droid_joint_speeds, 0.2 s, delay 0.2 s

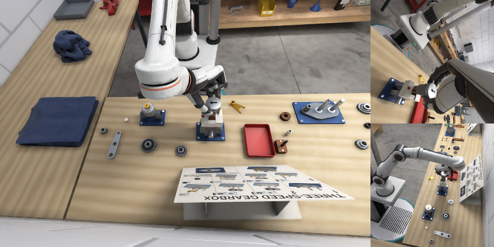R joints -9 32 67 -89 -146 68, 561 210 226, 5 45 -89, -100 9 -1, 45, tips 22 31 177, 34 96 178, 9 99 178, -14 61 80, -31 60 73. Torso joints 405. Camera 921 226 721, -46 -16 -87, -19 98 -8

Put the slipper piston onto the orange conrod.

[0.00, 0.01, 0.09, -0.15, 0.17, -0.19, 0.78, 0.000, 0.000, 0.000, 0.000, 0.000, 0.000, 0.000, 0.000, 0.000, 0.000, 0.000, 0.000, 0.000, 0.000, 0.000, 0.000]
